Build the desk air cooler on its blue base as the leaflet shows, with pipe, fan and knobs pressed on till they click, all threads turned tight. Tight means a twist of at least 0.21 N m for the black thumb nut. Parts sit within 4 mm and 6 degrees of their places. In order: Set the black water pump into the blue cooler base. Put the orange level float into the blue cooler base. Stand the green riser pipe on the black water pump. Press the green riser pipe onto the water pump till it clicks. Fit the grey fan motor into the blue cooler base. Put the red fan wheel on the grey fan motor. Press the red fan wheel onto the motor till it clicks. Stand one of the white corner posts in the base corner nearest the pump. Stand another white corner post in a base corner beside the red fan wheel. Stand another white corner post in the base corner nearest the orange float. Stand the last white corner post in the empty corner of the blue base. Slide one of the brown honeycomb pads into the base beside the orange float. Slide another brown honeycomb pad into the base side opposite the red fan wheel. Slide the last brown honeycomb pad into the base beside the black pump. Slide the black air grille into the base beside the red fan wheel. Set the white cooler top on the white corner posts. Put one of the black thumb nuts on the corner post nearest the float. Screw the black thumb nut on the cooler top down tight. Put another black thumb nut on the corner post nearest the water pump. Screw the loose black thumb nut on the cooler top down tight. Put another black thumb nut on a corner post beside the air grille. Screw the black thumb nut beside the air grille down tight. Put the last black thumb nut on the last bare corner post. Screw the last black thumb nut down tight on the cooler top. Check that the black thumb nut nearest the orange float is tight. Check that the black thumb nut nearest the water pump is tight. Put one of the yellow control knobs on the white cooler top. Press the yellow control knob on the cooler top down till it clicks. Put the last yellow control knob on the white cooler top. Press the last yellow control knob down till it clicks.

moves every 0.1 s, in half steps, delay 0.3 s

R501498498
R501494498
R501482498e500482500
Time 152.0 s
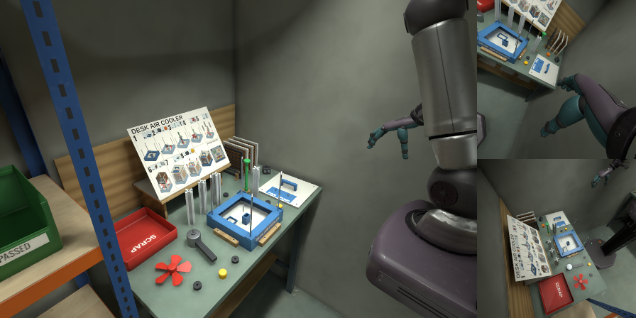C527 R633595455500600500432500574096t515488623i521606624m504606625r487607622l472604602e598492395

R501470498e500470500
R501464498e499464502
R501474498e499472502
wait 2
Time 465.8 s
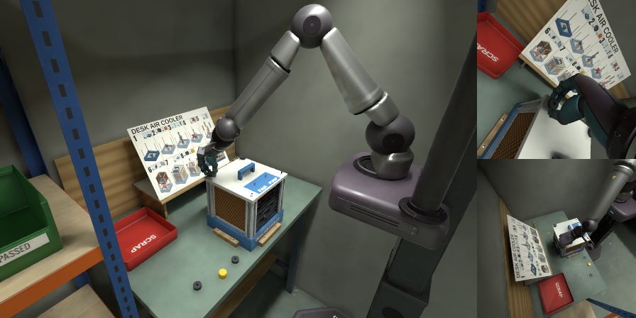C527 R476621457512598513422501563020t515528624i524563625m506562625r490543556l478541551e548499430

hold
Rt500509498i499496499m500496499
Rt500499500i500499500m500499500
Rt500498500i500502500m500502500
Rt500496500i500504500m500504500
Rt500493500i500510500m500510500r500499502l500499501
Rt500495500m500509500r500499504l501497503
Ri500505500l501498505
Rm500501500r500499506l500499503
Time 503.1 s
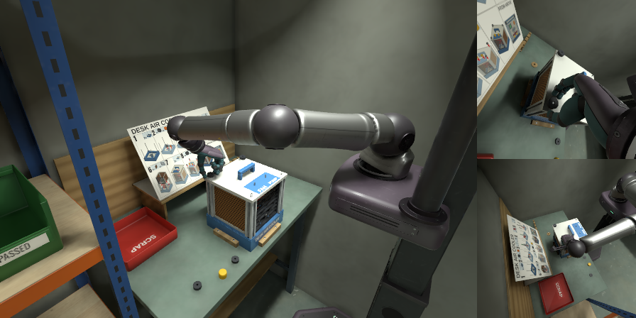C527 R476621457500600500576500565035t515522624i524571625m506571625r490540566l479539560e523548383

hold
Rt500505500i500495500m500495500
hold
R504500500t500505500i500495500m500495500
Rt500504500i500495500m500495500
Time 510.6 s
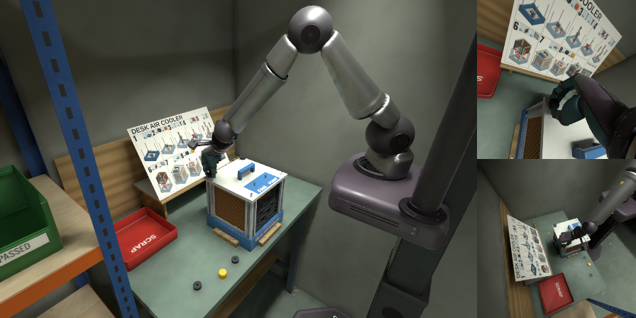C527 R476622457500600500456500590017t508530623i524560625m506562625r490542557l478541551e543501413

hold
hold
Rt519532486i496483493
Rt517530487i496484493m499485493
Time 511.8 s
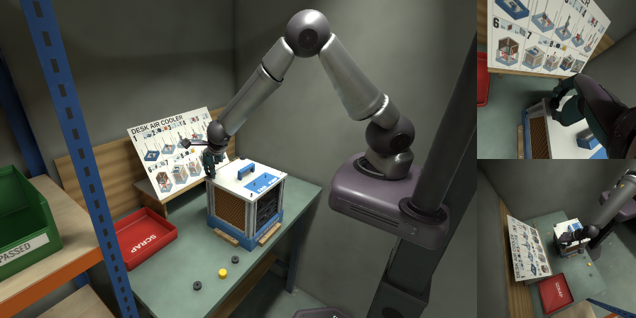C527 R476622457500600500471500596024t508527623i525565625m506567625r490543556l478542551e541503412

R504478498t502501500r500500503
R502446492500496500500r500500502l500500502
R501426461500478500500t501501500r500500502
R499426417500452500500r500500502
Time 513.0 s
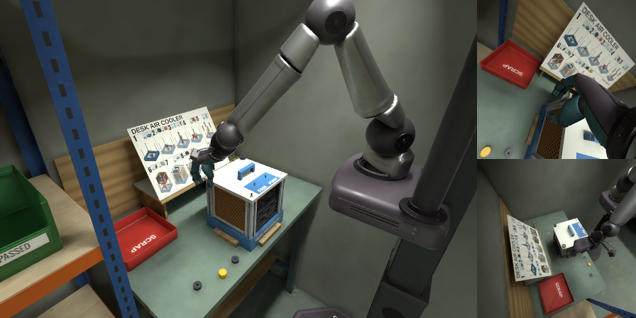C527 R473618427500600501425499566037t515521624i524573625m506573625r490540566l479539559e550496403

R504542451498472499500
R501536449502472501500
R497550432501460503500
R493578411501444503500
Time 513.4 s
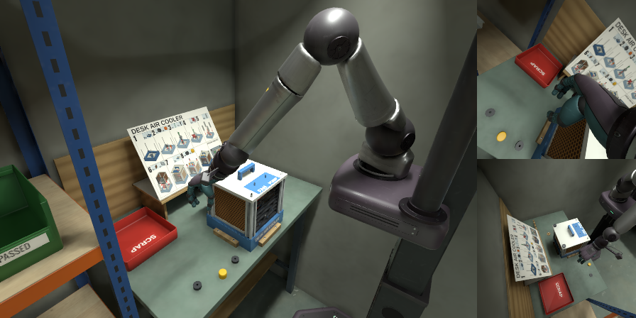C527 R473628415501600500411501546037t515521624i524573625m506573625r490540566l478539559e546504385

R493606393499428502500e498666380
R491624384499416502500e494672405
R494636391499410502500e485676437
R497644402499410502500e479666466
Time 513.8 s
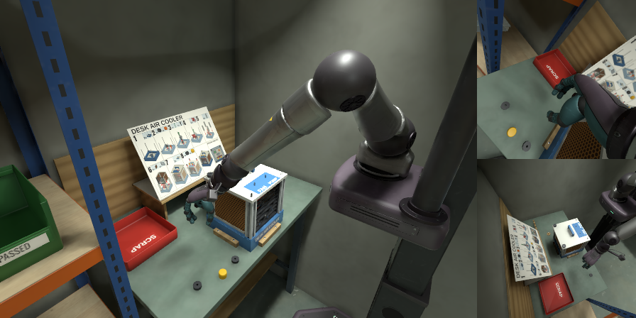C527 R473637405501600500404501526037t515521624i524573625m506573625r490540566l478539559e547520362

R500638427499424502500e478646486
R501624452499446502500e477622503
R504590474499468502500e484584507
R505554489e488550509
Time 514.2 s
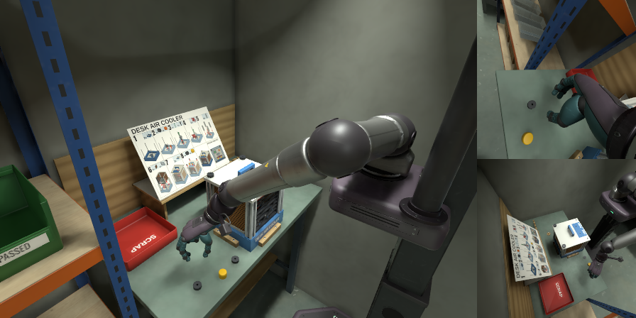C527 R471657388501600501402501481037t515521624i524573625m506573625r490540566l478539559e546546350

Re495522504
hold
hold
hold
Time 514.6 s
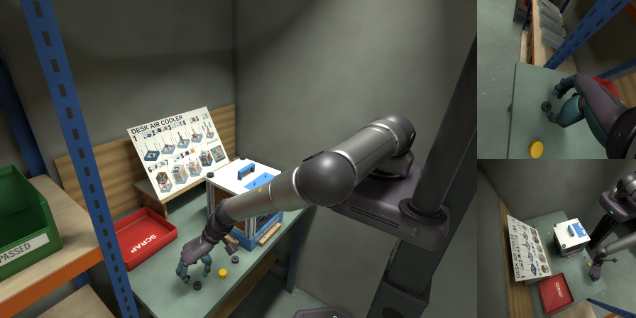C527 R471671383500600501407501463037t515521624i524573625m506573625r490540566l478539559e543561350

R502520501t500498500i500501500m500502500
R502538501
R503550502m500501500e492542509
R503548502e497540505
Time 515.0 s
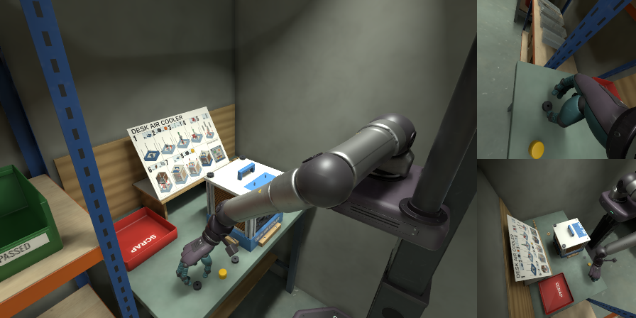C527 R471672383500600500407500463037t515521624i524573625m506573625r490540566l478539559e543562350

R503532502e497532505
R502518501e498518503
Re499508502
hold
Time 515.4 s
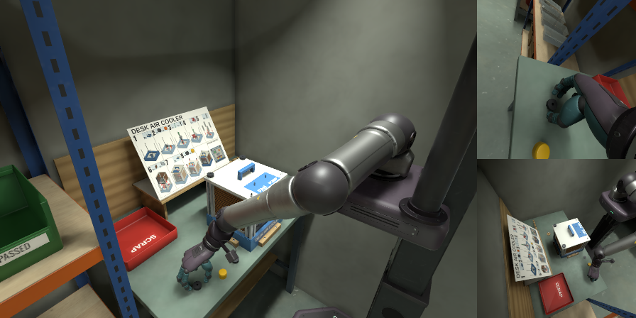C527 R471679384500600501407501463040t515519624i524574625m506574625r490540566l478539559e542567351

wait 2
Rt500505500i500495500m500495500
hold
Rt500505500i500495500m500495500
Rt500504500i500495500m500495500
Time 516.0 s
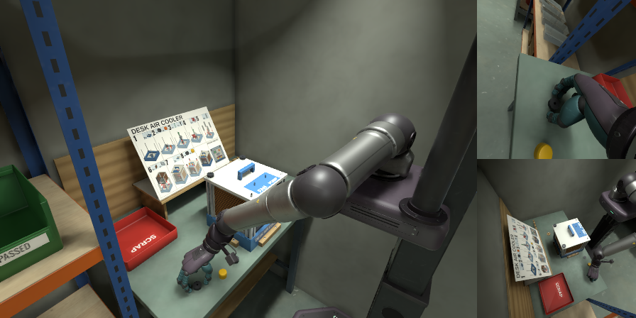C527 R471680384500600500407500463040t515519624i524574625m506574625r490540566l478539559e541569352

Rt500504500i500495500m500495500
Rt500504500i500495500m500495500
Rt500504500i500495500m500495500
Rt500501500i500499500m500499500
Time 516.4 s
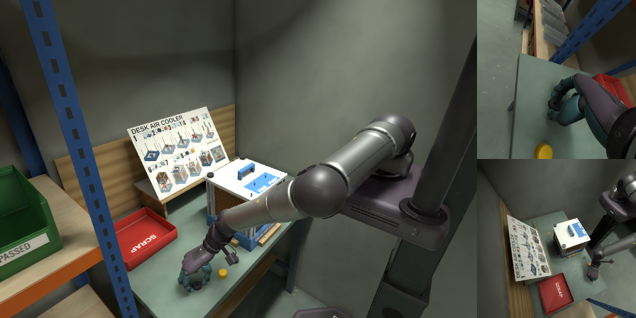C527 R471680384500600500407500463028t515525624i524567625m506568625r490540566l478539559e541569352

Rt501508498i499497499m500497499r500500499l501500499
Rt501515496i499494498m500495497r500500497l501500497
Rt502518494i499492497m499492496
Rt501516495r500500497l501500497
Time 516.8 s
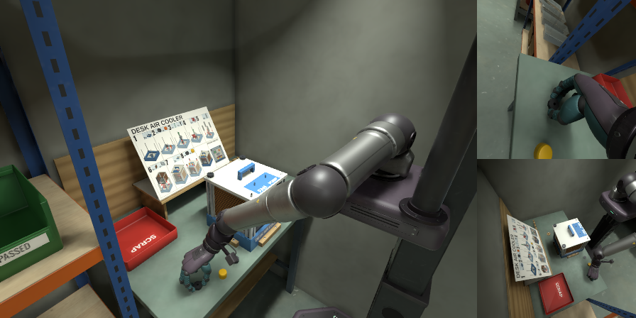C527 R471680384500600500407500463023t515526625i524564626m506564626r490540566l478539559e541569352

R503482502t501517495i498490497m500491497r500500497l501501497
R507454504r500500497e503470495
R514416511497496501500r500500497l500500498
R526380523497494501500r500501497l500500498e511414490
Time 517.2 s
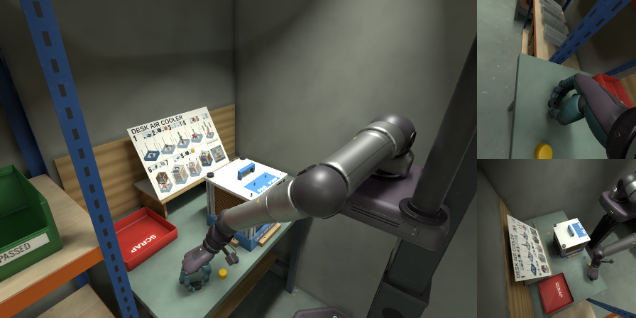C527 R471680384500600500407500463020t515529624i524563625m506563625r490540562l479539556e541569352

R539358536500490500500e518394490
R549346546500490500500e523386493
R558346554500490500500r500501498l500501499e522388502
R566346561498490499500e523388509
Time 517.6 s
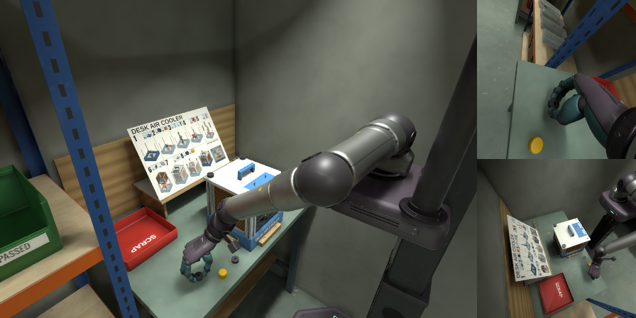C527 R473668385500600500408500461020t515529624i524563625m507563625r490540559l479540553e542562351

R570350566498490499500e521392515
R576354572499490497500r499501499l500501499e522396521
R580360577501488498500e521400527
R582364580501488498500e521406531
